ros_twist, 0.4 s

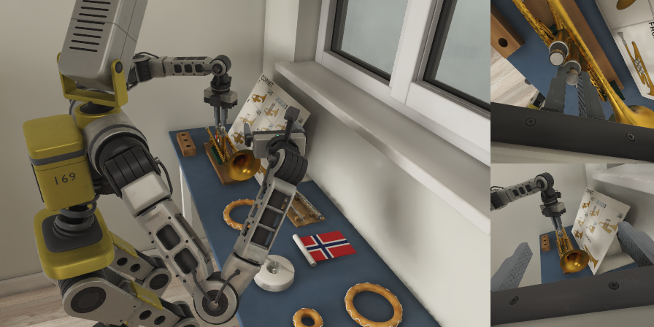R 397 -205 348, 42 91 -7, 91 -42 2, 110. L 487 236 159, 0 1 -100, 51 -86 0, 16. Base. Camera -103 -907 763, 45 73 -52, 86 -51 2

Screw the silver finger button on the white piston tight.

right_twist: {linear: {x: 0.000, y: 0.000, z: 0.000}, angular: {x: 0.00, y: 0.00, z: 0.00}}
right_gripper: {position: 0.110}
left_twist: {linear: {x: 0.000, y: 0.000, z: 0.000}, angular: {x: 0.00, y: 0.00, z: 0.28}}
left_gripper: {position: 0.000}
cmd_vel: {linear: {x: 0.000, y: 0.000}, angular: {z: 0.000}}
